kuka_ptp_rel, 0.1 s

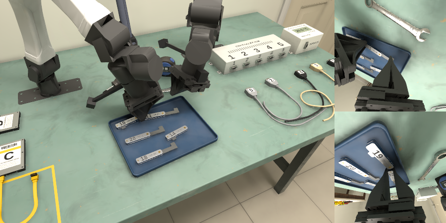R joints 39 10 118 34 74 -40, 312 -70 868, 5 40 -91, -99 14 0, 14. L joints 37 10 112 43 77 46, 288 41 906, 8 -34 -94, -11 93 -34, 0. Camera 774 -198 1363, -64 30 -71, 41 91 1

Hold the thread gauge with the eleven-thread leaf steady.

R: PTP_REL {A1 0.00, A2 -0.26, A3 -0.49, A4 1.12, A5 0.00, A6 0.00}
R: GRIP(4.0)
L: PTP_REL {A1 0.00, A2 0.21, A3 0.20, A4 -0.59, A5 0.00, A6 0.00}
